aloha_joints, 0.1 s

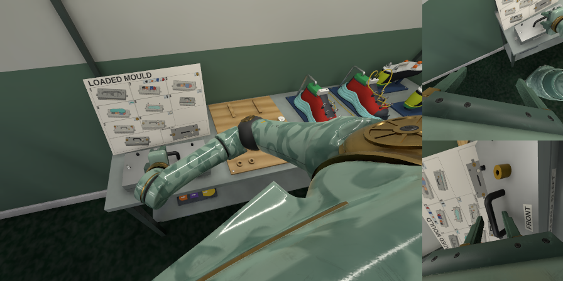R joints 54 19 -92 104 46 -135 67, 473 -109 83, 75 -37 -55, -49 23 -84, 41. L joints 37 105 -8 137 -98 78 -36, 365 324 398, 53 -20 -83, -77 -53 -36, 110. Torso joints 390. Base. Head -37 52. Camera 109 -45 590, 49 -37 -79, -60 -80 0
[0.651, 1.831, -0.134, 2.398, -1.715, 1.356, -0.636, 1.00, 0.940, 0.333, -1.601, 1.810, 0.804, -2.364, 1.177, 0.37, 0.390, 0.000, 0.000, 0.000, -0.642, 0.907]

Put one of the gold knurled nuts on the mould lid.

[0.644, 1.831, -0.125, 2.400, -1.716, 1.359, -0.634, 1.00, 0.858, 0.364, -1.522, 1.956, 0.883, -2.549, 1.228, 0.42, 0.390, 0.000, 0.000, 0.000, -0.641, 0.907]
